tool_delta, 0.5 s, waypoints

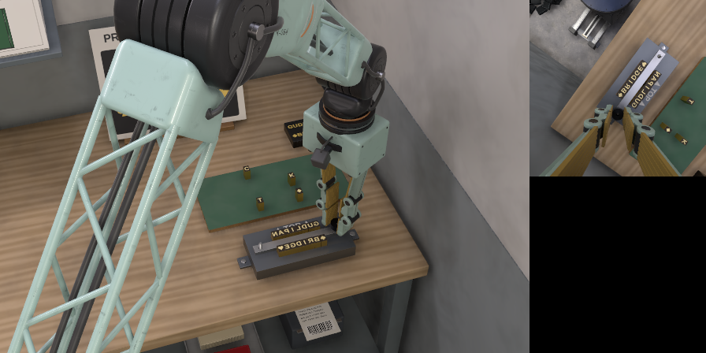R 118 1012 920, -1 100 0, -72 0 70, 23. Base. Camera 1077, -1 70 71, 100 1 0

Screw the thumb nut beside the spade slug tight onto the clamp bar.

R500500500500500578477 B500500500
